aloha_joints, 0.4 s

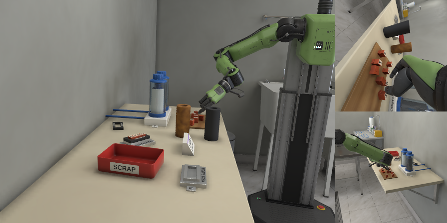R joints -24 62 113 -69 35, 383 -529 56, -11 -65 -75, 98 -19 2, 16, tips 15 25 124, 15 68 125, 6 44 74, -10 40 66. Torso joints 747. Base. Camera 1701 -373 376, -94 -23 -24, -25 97 4
[-0.413, 1.085, 1.981, -1.206, 0.607, 0.16, 0.015, 0.025, 0.124, 0.015, 0.068, 0.125, 0.006, 0.044, 0.074, -0.010, 0.040, 0.066, 0.747, 0.000, 0.000, 0.000]

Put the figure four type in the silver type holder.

[-0.421, 1.102, 1.994, -1.215, 0.623, 0.16, 0.015, 0.025, 0.124, 0.015, 0.068, 0.125, 0.006, 0.044, 0.074, -0.010, 0.040, 0.066, 0.736, 0.000, 0.000, 0.000]
